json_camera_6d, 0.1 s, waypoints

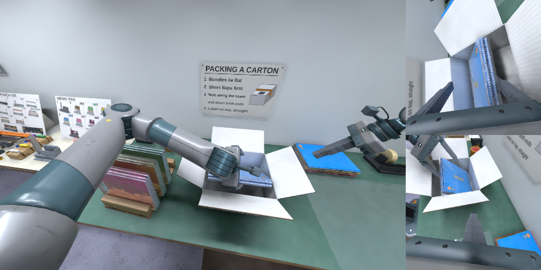R 454 77 562, -50 49 71, 49 -52 70, 0. L 161 148 610, 43 28 86, -12 96 -25, 121. Base. Camera 638, 0 -80 -59
{"right": {"position": [0.454, 0.077, 0.562], "rotation": [-0.716, -0.698, -0.017, 0.489, -0.518, 0.702], "gripper": 0.000}, "left": {"position": [0.161, 0.148, 0.610], "rotation": [0.895, -0.005, -0.447, -0.122, 0.959, -0.254], "gripper": 0.121}, "base": [0.000, 0.000, 0.000]}

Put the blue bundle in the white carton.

{"right": {"position": [0.454, 0.076, 0.561], "rotation": [-0.718, -0.696, -0.030, 0.477, -0.523, 0.706], "gripper": 0.000}, "left": {"position": [0.159, 0.158, 0.613], "rotation": [0.903, -0.057, -0.427, -0.137, 0.902, -0.410], "gripper": 0.128}, "base": [0.000, 0.000, 0.000]}
